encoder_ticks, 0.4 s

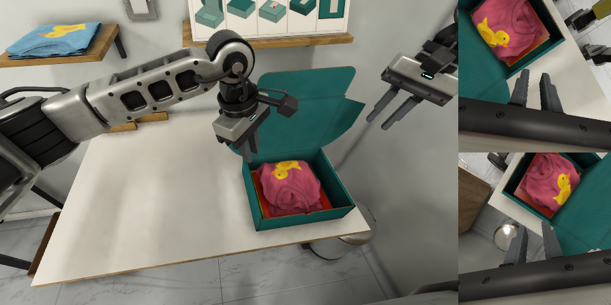R joints 72 77 -62 96 -77 98 -118, 398 -384 1063, -6 27 -96, 67 72 16, 23. L joints 75 4 -76 90 -99 91 -55, 384 -97 1016, -8 -22 -97, -68 72 -11, 18. Torso joints 478. Base. Head -8 50. Camera 116 -11 1347, 64 -9 -77, -14 -99 0
2862,2920,1341,3137,1172,3168,707,23,2903,2098,1188,3066,923,3079,1423,18,478,0,0,2048,1957,2618

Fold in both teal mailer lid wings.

2880,2894,1349,3043,1180,3200,794,23,2904,2147,1248,3083,938,3093,1530,21,478,0,0,2048,1958,2618
